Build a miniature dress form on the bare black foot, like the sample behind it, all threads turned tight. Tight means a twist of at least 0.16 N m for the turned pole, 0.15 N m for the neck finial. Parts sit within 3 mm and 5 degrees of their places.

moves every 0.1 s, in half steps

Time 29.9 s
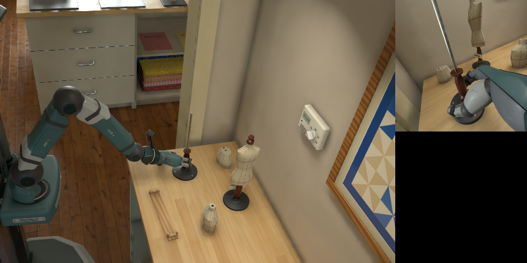C539 R513808579539557572588500452061t515514624i522590625m504590627e414712536

R465500452500508500500i499483499m499484497
R487500453500508500500i499479499m500487497
R521500461500508500500i500487499m500499500
R544502495i500503500m500503501
R550500533500496500500i500508501m500505501
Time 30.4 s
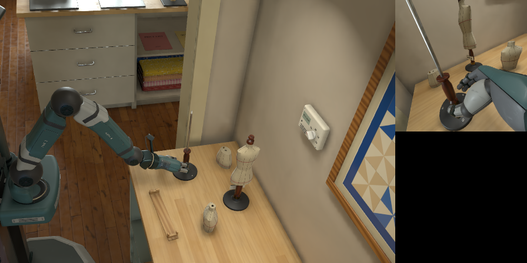C539 R515808574542557570586500448046t515514624i521573625m504577625e414711534

R536500559498490500500i500508501
R518500565500488500500
R491498551500490500500i500502500
R474500530500494500500
R477498509
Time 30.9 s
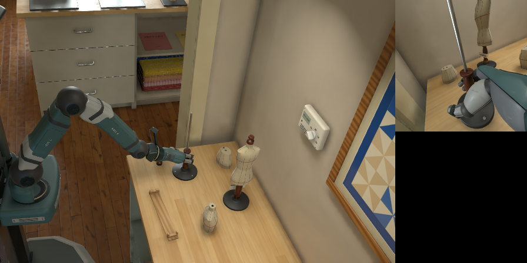C539 R516808586537557573589500455052t515514624i521584625m504580625e417714539

R486500493
R488500475500504498500i500494500
R486500461500506498500i500491500
R481500455500506500500i500490500m500497500
R473500452500506500500i500489500m499493499
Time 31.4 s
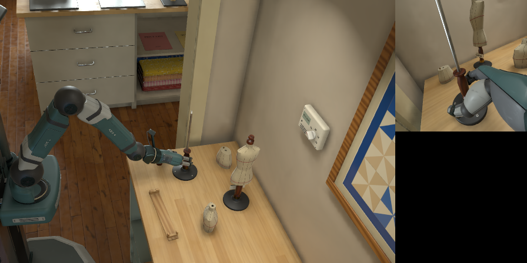C539 R514808581539557572588500453060t515514624i522587625m505590627e415712537

R467500454500506500500i499488500m499487498
R467500454498506500500i498483500m499484498
R489500455498508500500i498480499m500488498
R520500463500508500500i500490499m500499500
R542502495i501504500m500504501
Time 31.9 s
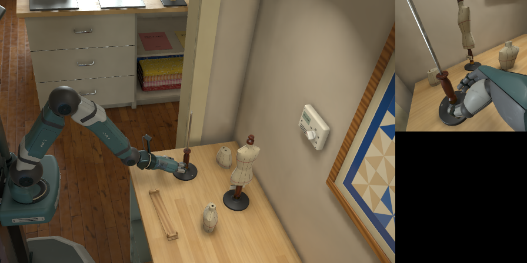C539 R513808572543557570585500448044t515514624i521571625m504575625e412710534

R548500533500496500500i501508501
R536500559500492500500
R520500563500490500500
R507498543500492500500
hold
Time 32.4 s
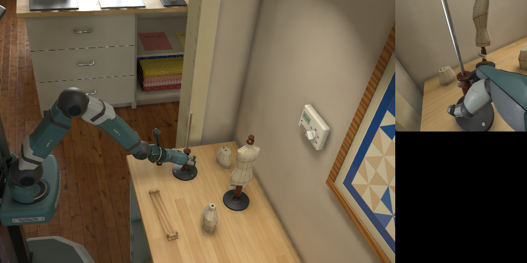C539 R519808584538558572588500453050t516514624i521579626m504579626e418714538

hold
R500500500
R498500502
R483500509500498500500
R471500516500496500500
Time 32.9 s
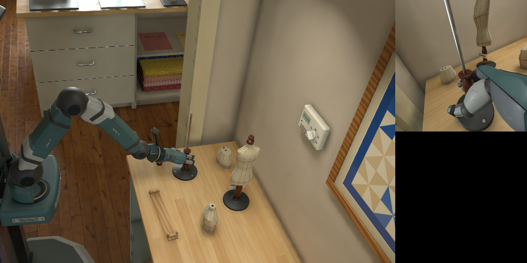C539 R517808586537557573589500455050t516514624i521579626m504579626e417714538

R478500507
R488500493
R489500477500504498500i499493500
R486500463500506498500i499491500
R479500455498506500500i499489500m500498499
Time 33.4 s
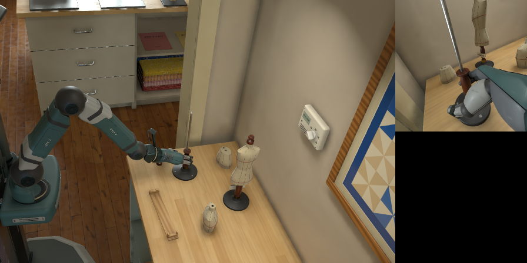C539 R515808583538557573589500454058t515514624i521586625m505587627e416713538

R473500452498506500500i499488500
R467500452500506500500i499487500m499487497
R467500454500506500500i499482499m499484497
R489500455500508500500i499479499m500488498
R523500461500508500500i500489499m500499500
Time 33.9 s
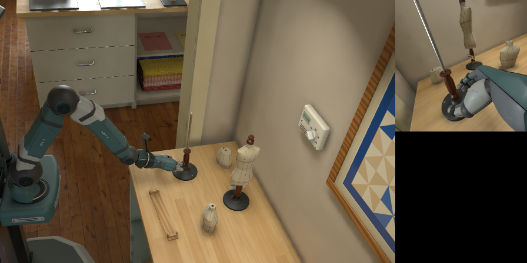C539 R510808572542557570586500449044t515514624i521571625m504575624e412710534

R544502495i500504500m500503501
R550500533500496500500i500508501m500504501
R536500559500492500500i500508501m500503501
R518500567500488500500
R490498553500490500500
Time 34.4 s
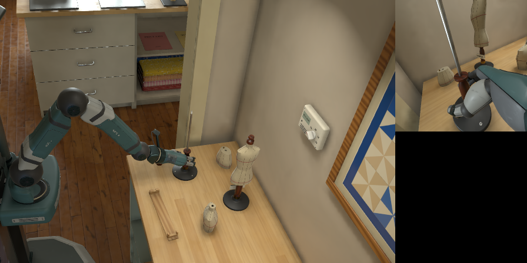C539 R519808584538558572589500453050t515514624i521579626m504579625e418714538

R474500530500492500500
R477498509
R486500493500500500500
R488500475500504498500i500493500
R486500461500506498500i500491500
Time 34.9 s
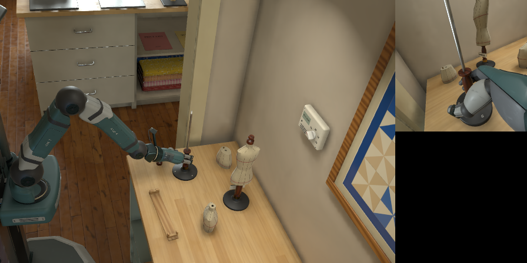C539 R515808585537557573589500454056t515514624i521586625m504583626e416713538

R481500455i500489500
R473500452498506500500i500488500m499493498
R467500452500506500500i500487500m499487497
R467500454500506500500i499483499m499484497
R489498455500508500500i499479499m500488498
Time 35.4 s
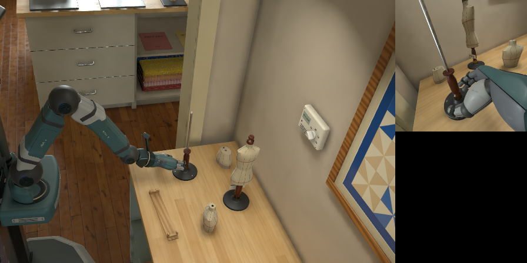C539 R509808575541557571587500450047t515514624i521576625m504576624e412710535

R521500461500508500500i499486498m500499500
R543502493i500503500m500504501
R548500533500496500500i500508501
R536500561498490500500i500509501
R518500567500488500500
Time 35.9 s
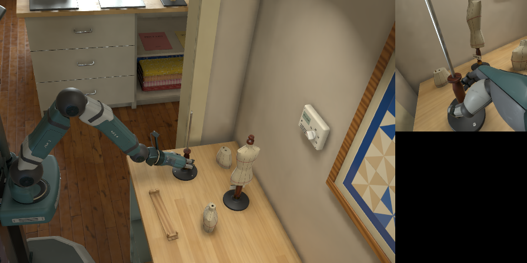C539 R519808581539558572588500452049t515514624i521578625m504579625e417713536

R491500551500490500500
R474500528500494500500
R477498509
R486500493
R488498475500504500500i500494500
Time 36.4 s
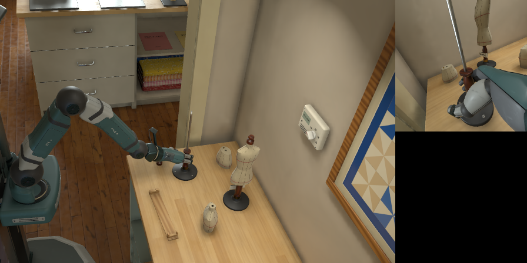C539 R516808586537558573589501455054t515514624i521586625m504581625e416713538

R486498461500506498500i500492501
R481500455500506498500i500490501m500497500
R473500452498506500500i500489501m499492499
R467500452498506500500i500487500m499487498
R467500454500506500500i499483499m499484497
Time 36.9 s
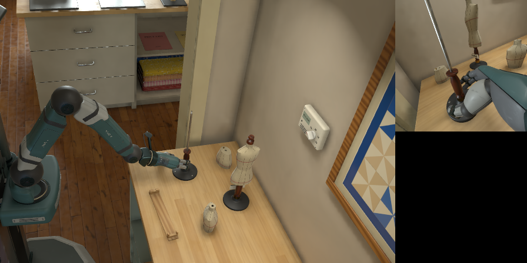C539 R511808577540557571587500451055t515514624i522587626m504580626e413711536

R489498455500508500500i498480499m500488498
R521500461500508500500i499487498m500499500
R542502495i500503500m500504501
R550500533500496500500i500508501
R536500559500492500500
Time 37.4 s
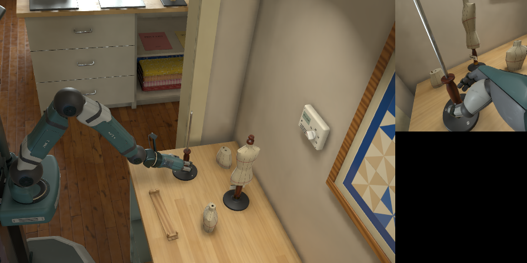C539 R518808577541557571586500450049t515514624i521577626m504579625e416712535

R520500563500490500500i500504500
R507498543500492500500
hold
hold
hold
hold
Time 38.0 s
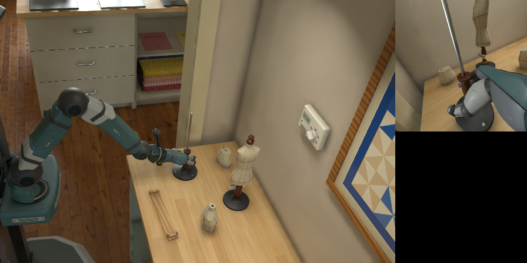C539 R519808584538557572588500453050t515514624i521579625m504579625e418714538

R500500500
R498500502
R494500504
R490500503
R490498501500498500500
R490498503
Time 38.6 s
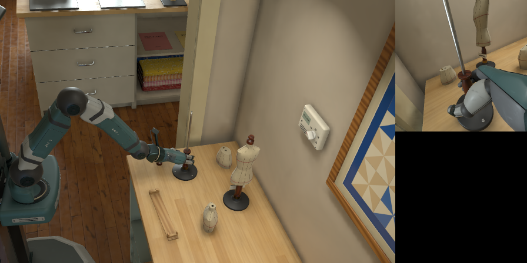C539 R517808585538557573589500454050t515514624i521579625m504579625e417714538

R488500503
R490500503
R490500499
R492500493
R493500488i500495500
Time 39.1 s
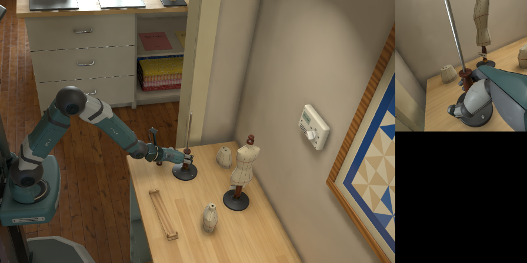C539 R516808585537557573589500455054t515514624i521584625m504581626e416713538

R493500484500502500500i500493500
R493500480i500492500
R492500475500504500500i499490500m500496499
R492500473
R492500473i499489500m499493498
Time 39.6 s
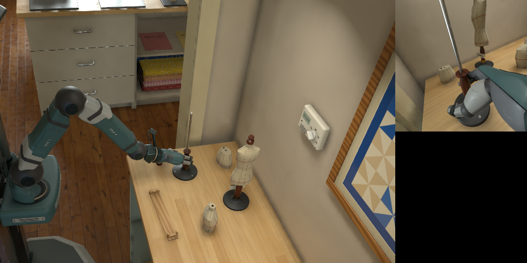C539 R515808583538557573589500454055t515514624i522583625m505586626e416713538

R490500475500504500500i499489500m499491498
R488500475i499489500m499489497
R485500477i499489500m499486497
R485500479498502500500i499488499m499484497
R483500479i499485499m499483496
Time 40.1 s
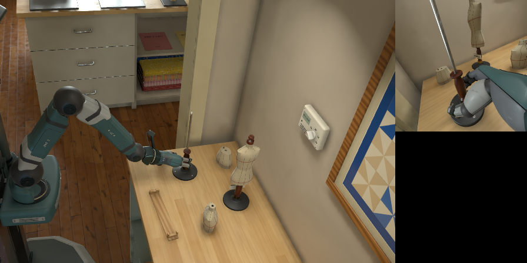C539 R514808580539557572588500452057t515514624i521585626m504586626e415712536

R481500483500502500500m500482496
R481500489i499481498m500484496
R482500493i499480498m501486497
R484500499i500479497
R488500503m501503501
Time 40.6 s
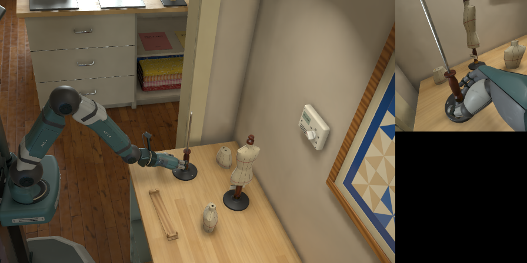C539 R511808576541557571587500451046t515514624i520582626m504568622e413711535

R494502506i501481497m500509503
Rm500510503
R495500508i500481497
R495500508
R494500494500502500500i500481497
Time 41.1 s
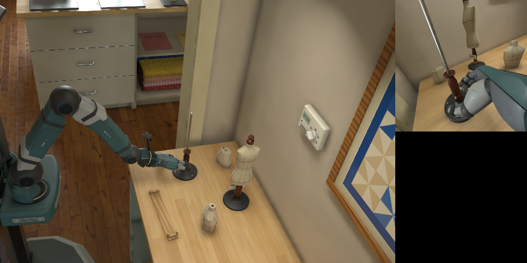C539 R511808575541557571587500450050t515514624i520579625m504579625e412711535

R494500476500504500500
R508500472500506500500
R527500480500506500500i501510502
R538500509500500500500i501515503
R538500535500496500500i500514502
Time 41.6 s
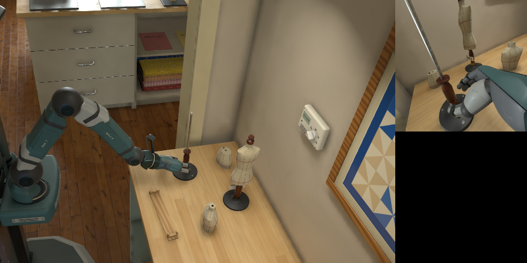C539 R516808573543557570585500448048t515514624i521575625m504579625e414711534

R530500556500492500500
R518500565500488500500i500503500
R507500549
R501500520500496500500
hold
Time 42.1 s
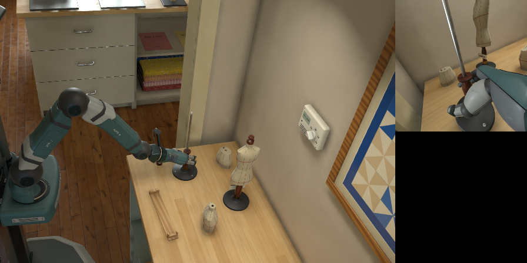C539 R520808584538557573589500453050t515514624i521579625m504579625e418715538

hold
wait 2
R498500500
R494500502
R490500501
R490500501
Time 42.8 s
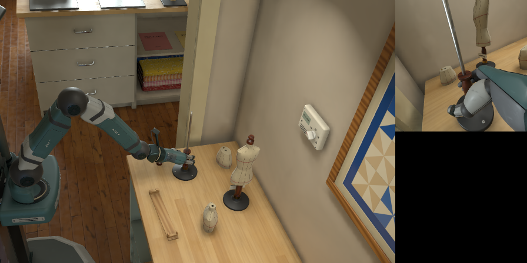C539 R518808585538557573589500454050t515514624i521579625m504579625e418714538

R490498503500498500500
R490500503
R488500503
R490500501
R492500495
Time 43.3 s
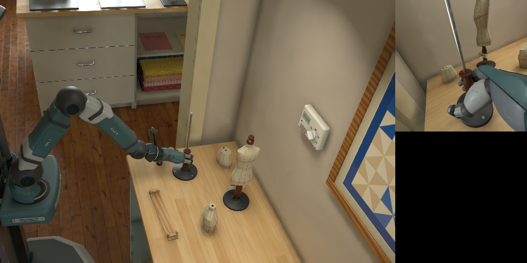C539 R516808585537557573589500455053t515514624i522584625m504580626e416713538

R493500490i499495500
R493500484500502500500i499493500
R493500480i499492500
R492500475500504500500i499491500m500498499
R492500471i498490500m500497499
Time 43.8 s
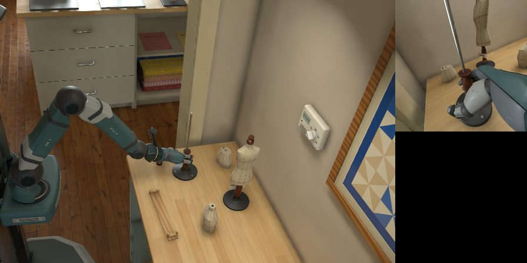C539 R515808585537557573589500454054t515514624i523584625m505582626e416713538

R490500469i498489500
R488500465500506500500i497488500
R486500463i497487500m499495498
R485500461i497486499m498494498
R496496500500500500500i497484499m498492497
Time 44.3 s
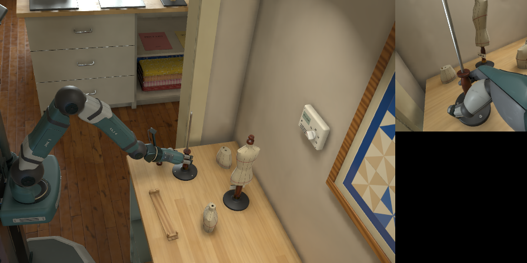C539 R515808585537558573589500455056t515514624i522585625m505584626e415712538

R498496500i497483499m498491497
Ri499481499m499492498
R495500488i500480499m499492498
Ri500480499
R493500490i500480499
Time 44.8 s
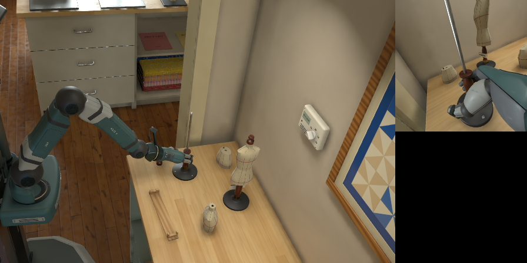C539 R516807586537557573589501455053t515514624i519583625m503580625e415713538

R503502488i501479499m500493499
R521504483498504498500m501492499
R520504465498506498500i501481499
R496504438498510500500m501500500
R475500418500512500500i500497499m500505501
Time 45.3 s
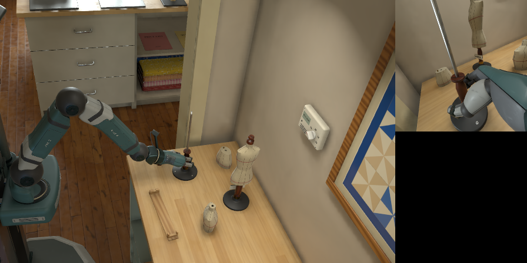C539 R517808579540557571587500451044t515514624i521571626m504576625e416713537

R464498417500512500500i500498499m500503500
R465488431500510500500i500497499m500503501
R473480450500508500500i500509501
R472466462500506500500i500512501
R464448476
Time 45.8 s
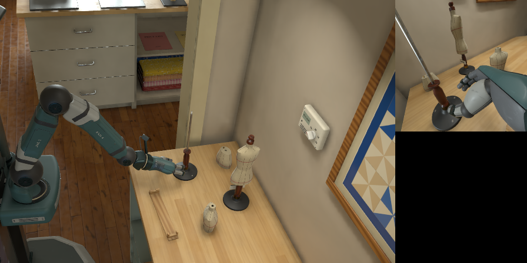C539 R508802564546557568583500444048t515514624i521576625m504579625e407707530

R461442483i500505500
R467446486
R475458490
R480470495500500500500
R488480497
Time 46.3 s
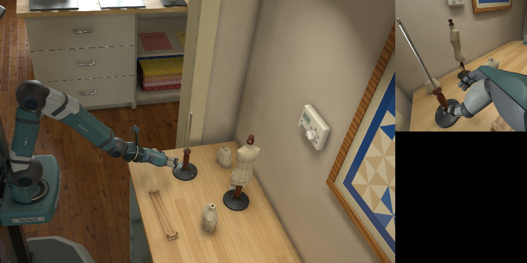C539 R501790561547557567582500443050t515514624i521579625m504579625e390702526

hold
hold
hold
hold
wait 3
B500500502
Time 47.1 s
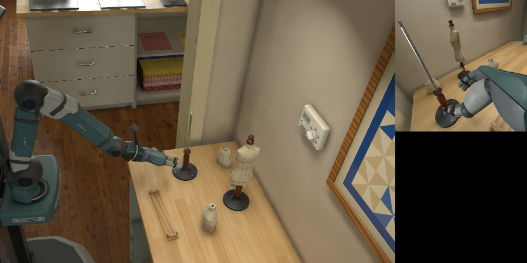C539 R501789561547557567582500443050t515514624i521579625m504579625e389702526

B500500509
B500500518
B500500528
R500500502 B500500536
B500500545
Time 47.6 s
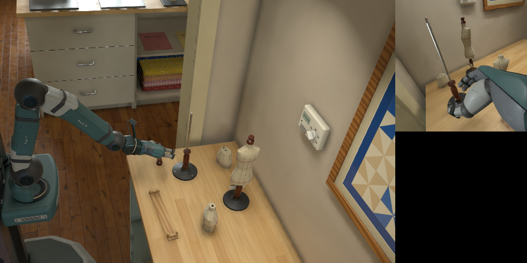C539 R496789575540557572588500452050t515514624i521579625m504579625e388702528

R500500502 B500500552
B500500559
B500500565
B500500570
R497500501 B500500574
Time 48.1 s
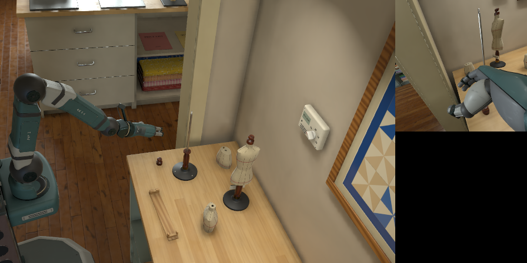C539 R479789606521557579597500474050t515514624i521579625m504579625e386702535

B500500578
R500500500500500500500 B500500580
R500500500 B500500581
B500500580
B500500579
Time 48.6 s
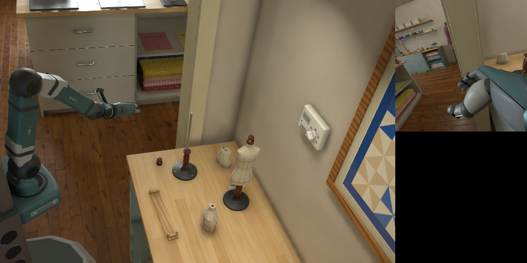C539 R446790638496557582600500505050t515514624i521579625m504579625e380702542

B500500576
B500500572
B500500568
B500500563
B500500556
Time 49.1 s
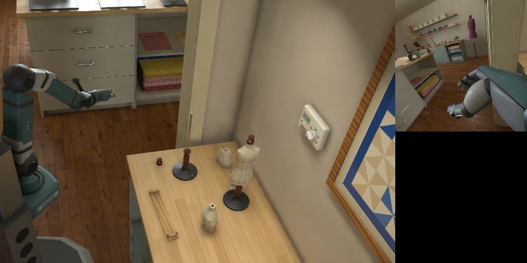C539 R413790657475557578595500531050t515514624i521579625m504579625e373702547

R502500499 B500500549
B500500542
B500500533
B500500524
B500500515
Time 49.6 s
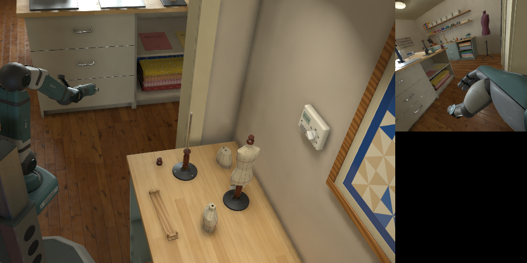C539 R394790663465557574590500543050t515514624i521579625m504579625e369702548

R503500501 B501500506
B510500501
B525500499
B539500499
R502502504498500501500 B546500499
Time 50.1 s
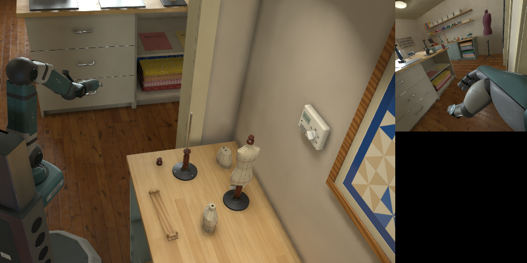C539 R398790675465557574590500543050t515514624i521579625m504579625e372702558

R500500500 B544500500
B533500500
B517500500
hold
hold
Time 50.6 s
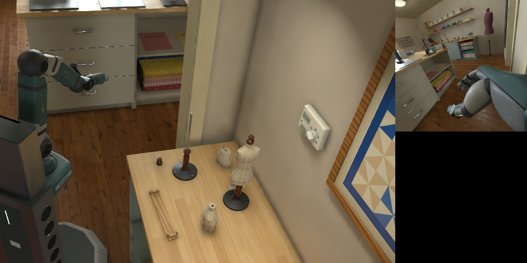C539 R402789686465557574590500543050t515514624i521579625m504579625e377702572

hold
hold
hold
hold
E489501
E465504
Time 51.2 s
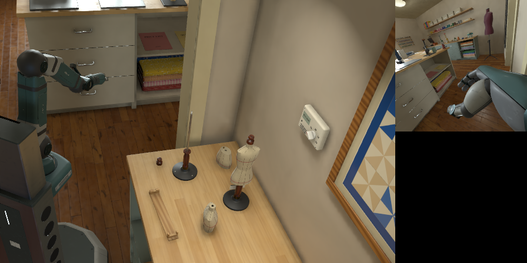C539 R402790686465557574590500543050t515514624i521579625m504579625e376702571

E432507
E400510
E376513
E365514
E369513
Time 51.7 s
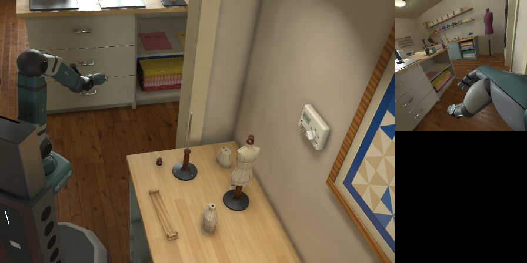C539 R402790686465557574590500543050t515514624i521579625m504579625e376702571

E387511
E417508
hold
hold
hold
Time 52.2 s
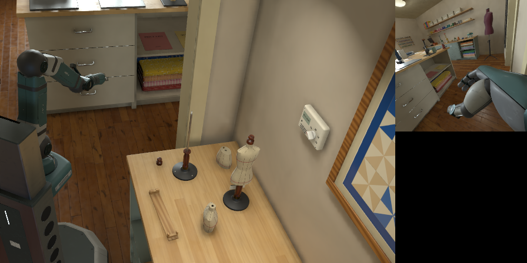C539 R402790686465557574590500543050t515514624i521579625m504579625e376702571

hold
hold
hold
hold
R529502480499504492500t500499500i500502500m500502500
R559502458498508484500t500497500i500504500m500504500
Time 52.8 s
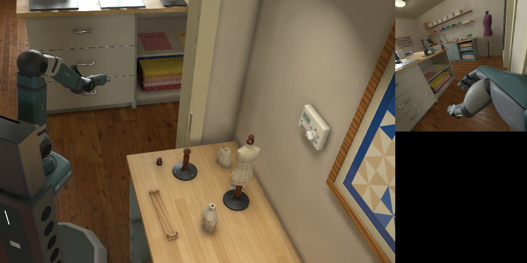C539 R406790683468559574591497541051t515514624i521580625m504580625e377702571

R577502444497510479500i500503500
R583504441495512477500t500496500i500504500m500504500
R586506440495514477500
R588506438495514477500t500496500i500503500m500503500
R590504438493514477500i500502500
